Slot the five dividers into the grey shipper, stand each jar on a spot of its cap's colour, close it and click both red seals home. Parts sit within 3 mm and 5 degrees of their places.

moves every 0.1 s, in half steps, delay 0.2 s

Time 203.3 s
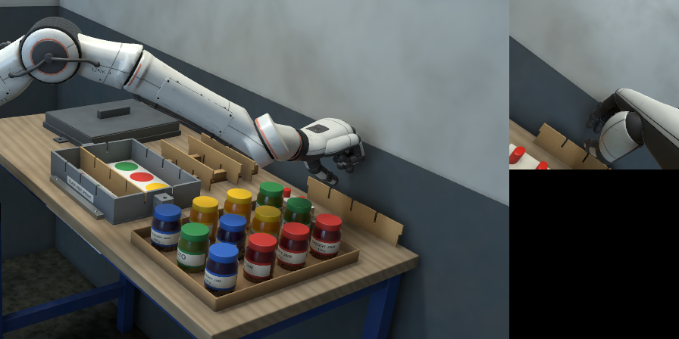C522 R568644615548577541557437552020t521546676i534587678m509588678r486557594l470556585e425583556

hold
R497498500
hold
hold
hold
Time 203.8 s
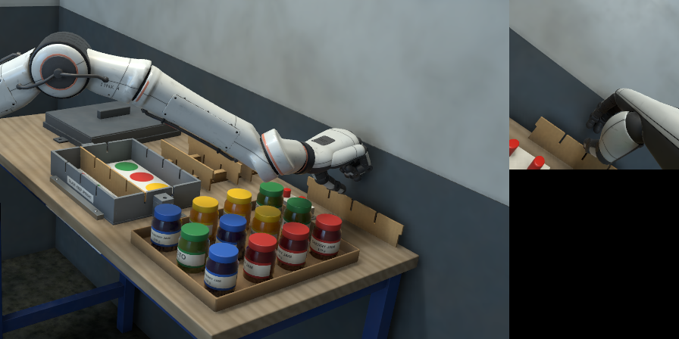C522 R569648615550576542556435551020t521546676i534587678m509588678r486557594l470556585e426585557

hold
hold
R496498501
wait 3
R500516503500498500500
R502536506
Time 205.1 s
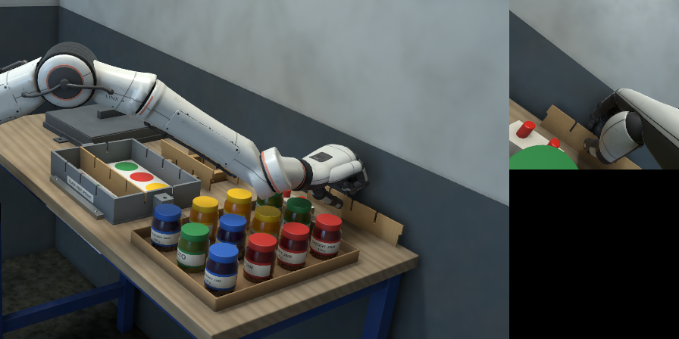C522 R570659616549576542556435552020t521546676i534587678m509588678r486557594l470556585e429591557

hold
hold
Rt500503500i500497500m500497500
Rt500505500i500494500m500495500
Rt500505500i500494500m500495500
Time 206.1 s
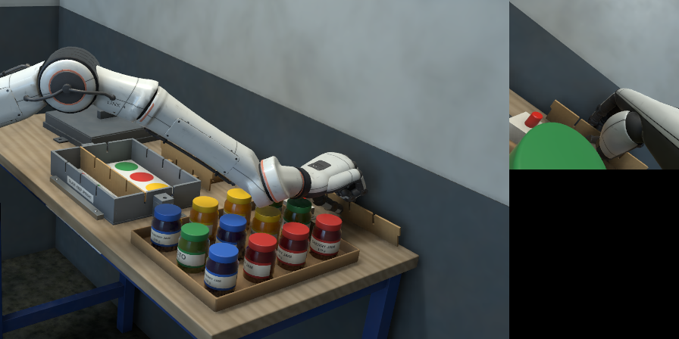C522 R569662616549576542556435552003t522553677i534577679m509578678r486557594l470556585e429592557

Rt501510497i498495498m499496498r500500498l500500498
Rt502521492i497490496m499492495r500500496l501500496
Rt503527489i497486495m499489494r500500496
Rt503525490r500500496l501501496
Rt503525490i497486494m499489494r500500496l501501496
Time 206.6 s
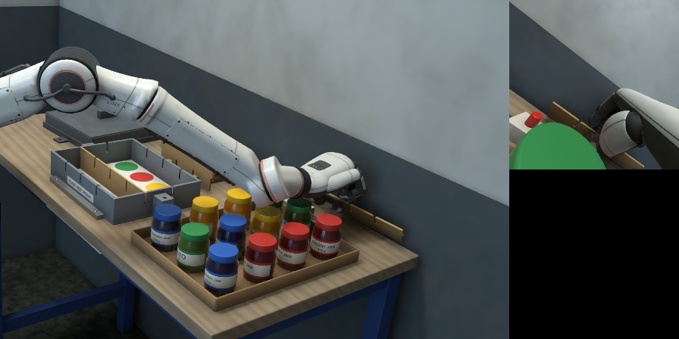C522 R570662616549576542556435552000t522556676i534575678m509576677r486557590l470556581e429592557

Rr500501496
Ri496487495r500501496l500501497
R498494501
R498472501m499489495r500501496l500501497
R497448500
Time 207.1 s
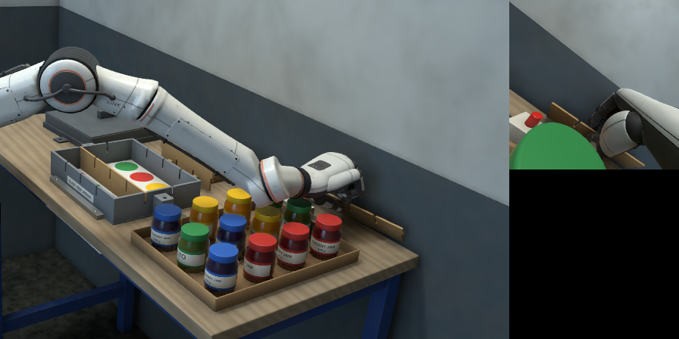C522 R570661616549576542556435551000t521556676i534574678m509576677r486558584l470558576e429592557

R499428498i497486494r500501497l500501497
R499422498
R497418500r499502498l500501499
R491416502
R468428504497500502500
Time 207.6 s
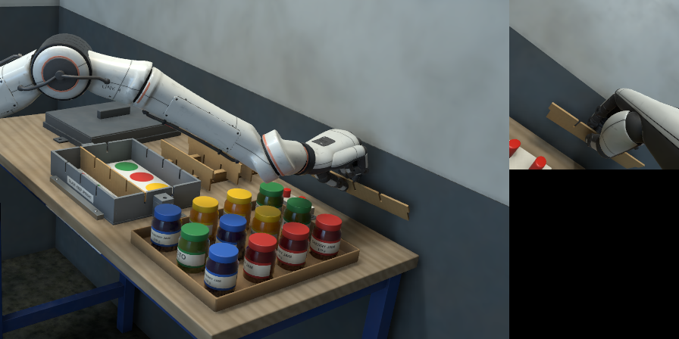C522 R570644616549576542556435551000t521556676i534574678m509576677r486559580l469559572e425584557

R443446507492500506500
R416468515492500509500
R399486518491500512500
R390498519490500513500
R391498518488502514500
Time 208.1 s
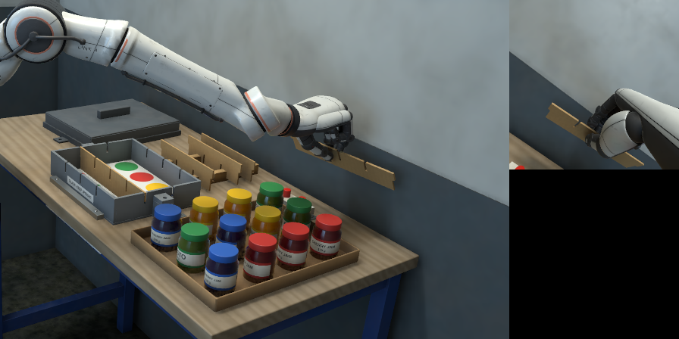C522 R553632618545581538560441554000t521556676i534574678m509576677r486560580l469559572e410567557

R390500519486500515500
R390498519488500514500
R389500518488500514500
R389500518488500514500
R391500518486500515500
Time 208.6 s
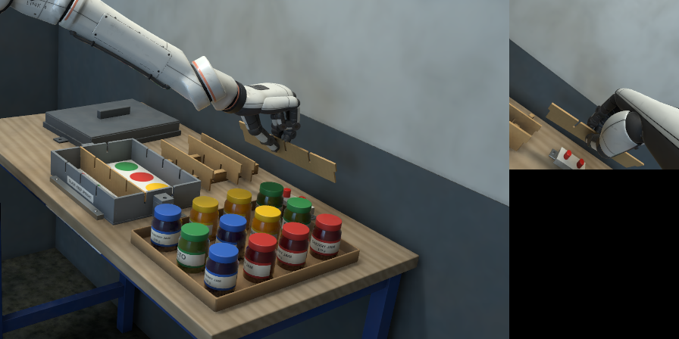C522 R523632622537588528567453558000t521556676i534574678m509576677r486560580l469559572e388551558

R390500519487500517500
R391500518489500516500
R390502516488500514500
R395502516488500514500
R397500516488500514500
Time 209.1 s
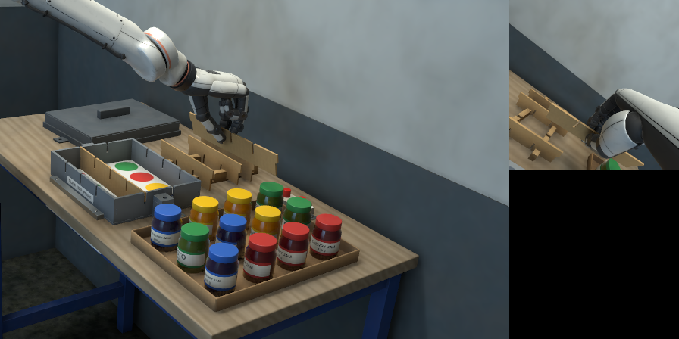C522 R494632627527594518572467561000t521556676i534574678m509576677r486560580l469559572e367544555

R400500517489500516500
R400500517491500514500
R397500516488500514500
R395500516488500514500
R405510513490500513500
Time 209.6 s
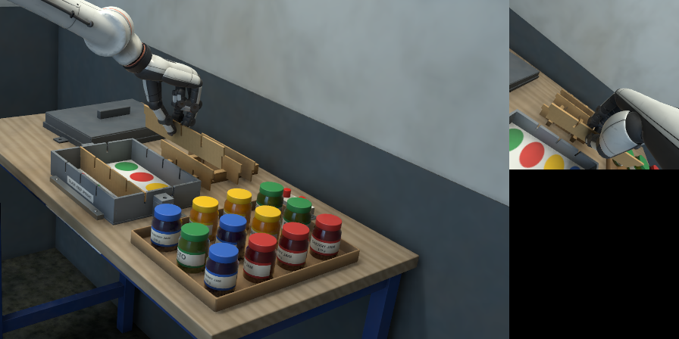C522 R466632631517598509575481563000t521556676i534574678m509576677r486560580l469559572e351542548

R421528511491500512500
R452538508494500509500
R478538504
R496526501
R499514498
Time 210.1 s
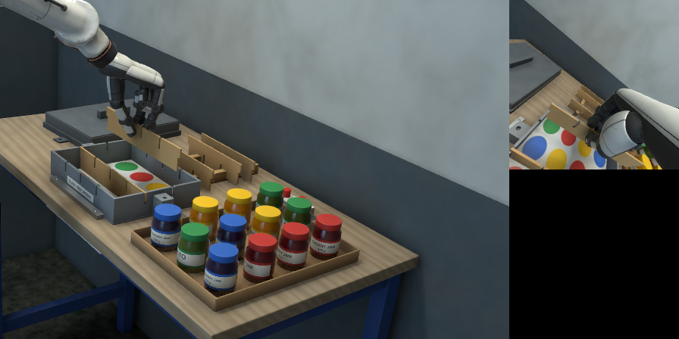C522 R449640633511599503577490563000t521556676i534574678m509576677r486560580l469559572e346542544

hold
hold
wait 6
R502500499
hold
R500498497
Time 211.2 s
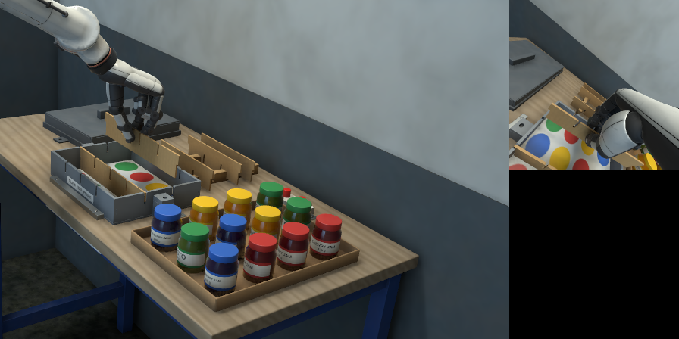C522 R449641633510599503577490563000t521556676i534574678m509576677r486560580l469559572e347542545

hold
hold
R499504498496504498500
R497508502492508493500
R495510504493508490500
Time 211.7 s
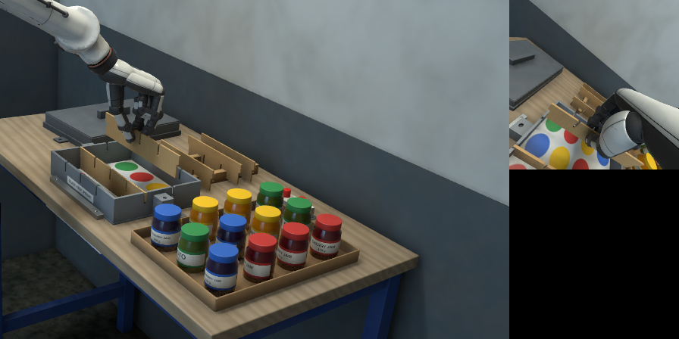C522 R449641633510599503577490563000t521556676i534574678m509576677r486560580l469559572e347542545

R498508501
R500510500
R500514500
R499520498
R499524498
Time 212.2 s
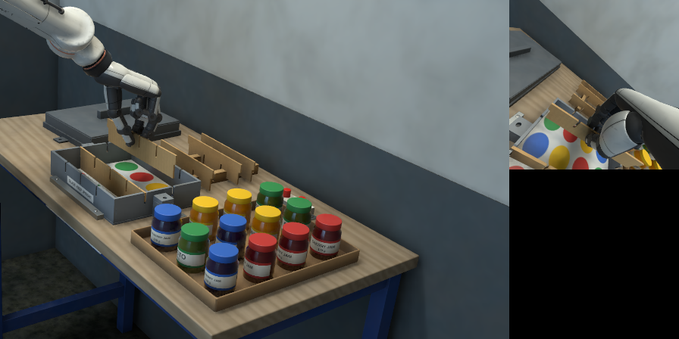C522 R449644633515599499579489560000t521556676i534574678m509576677r486560580l469559572e348542546

R500524497
R499520498
R499516498
R499512498
R499510498
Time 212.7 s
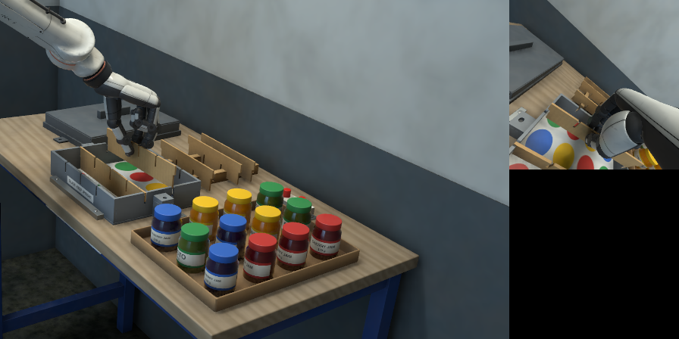C522 R449650633515599499579489560000t521556676i534574678m509576677r486560580l469559572e350542548

R497510502
R497512502
R498514501503500500500
R500516497
R502518496504500502500
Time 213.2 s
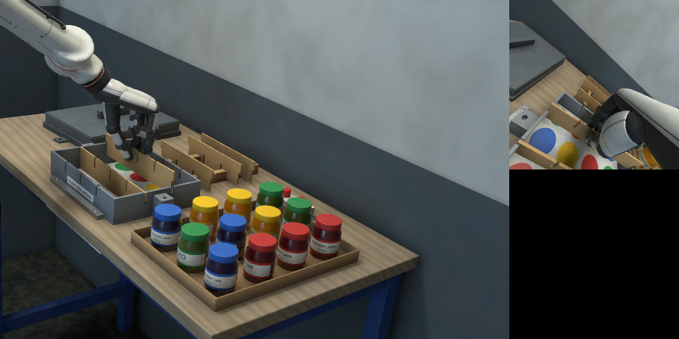C522 R449654634514599499579489560000t521556676i534574678m509576677r486560580l469559572e351542549

R500518497
R500518497502500503500
R500514497
R502508496
R500504497
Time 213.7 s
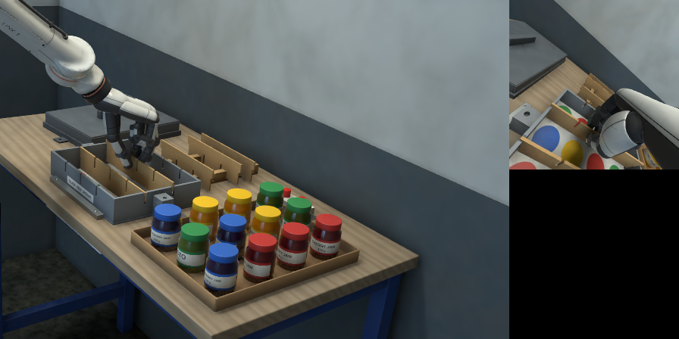C522 R449658634512599501579489560000t521556676i534574678m509576677r486560580l469559572e354542551

hold
hold
R499498498t502525490i496487495m499490495r500501499
Rt501512496i498494498m500495498r500501500
Rt500499500i501500500m501500500r500499500
Ri500501500m500501500r500499500
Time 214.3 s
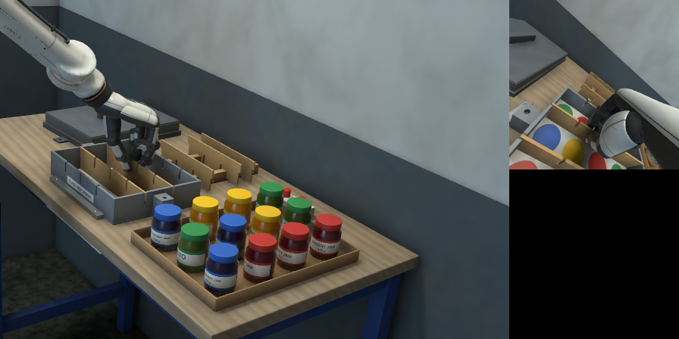C522 R449659634512599502579489560000t521555676i534575678m509576678r486561580l469560572e354542551

Rt500499500i500501500m499502500
Rt500499500i500502500
Rt500497500i500503500m500503500
Rt500495500i500508499m500505500r500499502l500500503
Rt500496500r500498509l501497507
Rt500499500i500504500m500503500r500500507l500498504
